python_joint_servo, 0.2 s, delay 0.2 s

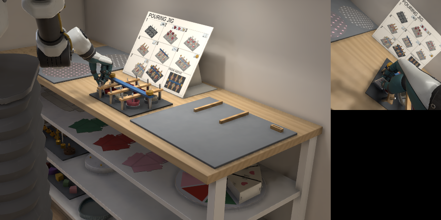R joints 38 1 44 -36 -59 66, 622 -322 860, 5 -4 -100, 60 -80 6, 0, tips 15 39 124, 23 54 125, 6 53 126, -10 43 56, -22 42 51. Torso joints 438. Base. Camera -1117 -306 1447, 91 -14 -38, -15 -99 1
arm.servo_j([0.662, 0.012, 0.762, -0.625, -1.034, 1.147])
arm.gripper.move(0.000)
arm.move_thumb(0.015, 0.039, 0.124)
arm.move_index(0.023, 0.054, 0.125)
arm.move_middle(0.006, 0.053, 0.126)
arm.move_ring(-0.010, 0.043, 0.056)
arm.move_little(-0.022, 0.042, 0.051)
torso.move(0.438)
base.move(0.000, 0.000, 0.000)

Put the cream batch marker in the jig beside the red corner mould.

arm.servo_j([0.680, 0.008, 0.738, -0.634, -1.045, 1.143])
arm.move_thumb(0.015, 0.054, 0.119)
arm.move_index(0.022, 0.048, 0.123)
arm.move_middle(0.005, 0.044, 0.121)
